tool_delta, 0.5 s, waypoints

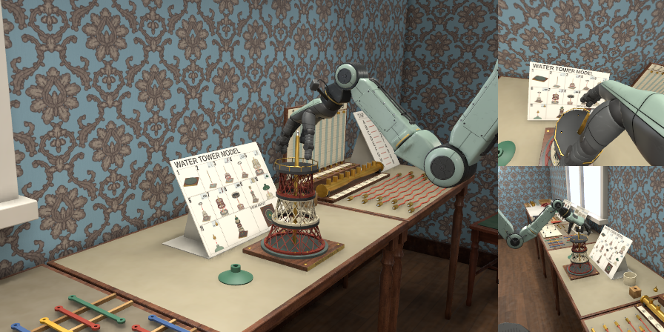R 132 284 1465, -28 94 -19, -47 3 88, 115, tips 19 -13 148, 31 125 149, 8 126 150, -13 49 80. Base. Camera 1348, 0 22 98, 100 -1 0

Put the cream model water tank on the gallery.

R436524478502489499487t500509502i500493501m500493500r499500500 B500500500
